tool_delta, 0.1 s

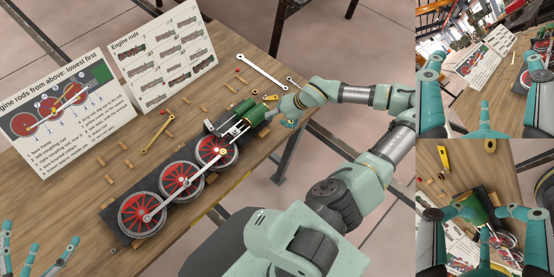R 243 959 708, -34 90 28, -25 20 -95, 40, tips 0 -28 132, 24 14 132, -24 14 133. L -388 754 211, 7 7 100, 100 2 -7, 142, tips 0 82 147, 71 -41 147, -71 -41 147. Base. Camera 1071, 0 84 54, 100 0 0

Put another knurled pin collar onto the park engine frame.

R550460513482525467499t500500500i499500500m500500500 L500500500500500500500 B500500500
